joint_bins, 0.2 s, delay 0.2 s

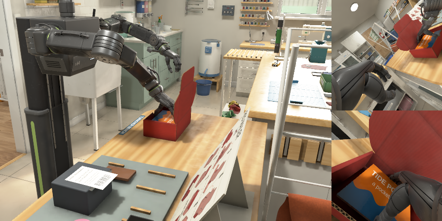R joints 93 13 -122 100 46 -65 109, 514 6 51, 0 0 -100, 100 -2 0, 81, tips 13 -19 99, 18 95 101, 4 94 103, -10 94 100, -24 87 86. L joints 73 104 -88 124 97 -22 -13, 427 367 178, 26 -15 -95, -86 41 -30, 28, tips 12 -19 104, 20 -60 105, 5 -60 105, -8 -33 56, -18 -32 50. Torso joints 759. Base. Camera 879 -1169 535, -29 89 -34, 95 31 2

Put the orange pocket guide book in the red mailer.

120 129 130 124 122 127 126 255 128 128 128 128 128 128 128 128 128 128 128 128 128 128 128 128 128 128 128 128 128 128 87 128 128 128 128 128 128 128 128 128 128 128 128 128 128 128 128 128 128 128
